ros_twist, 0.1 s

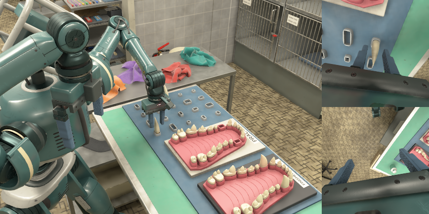R 299 -186 477, 0 0 -100, 0 100 0, 110. L 241 376 67, 0 1 -100, -69 -73 -1, 36. Base. Camera 654 -656 910, -29 77 -57, 94 35 -1

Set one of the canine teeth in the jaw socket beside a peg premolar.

right_twist: {linear: {x: 0.000, y: 0.000, z: 0.000}, angular: {x: 0.00, y: 0.00, z: 0.00}}
right_gripper: {position: 0.110}
left_twist: {linear: {x: 0.000, y: -0.006, z: 0.000}, angular: {x: 0.01, y: -0.01, z: -0.05}}
left_gripper: {position: 0.036}
cmd_vel: {linear: {x: 0.000, y: 0.000}, angular: {z: 0.00}}
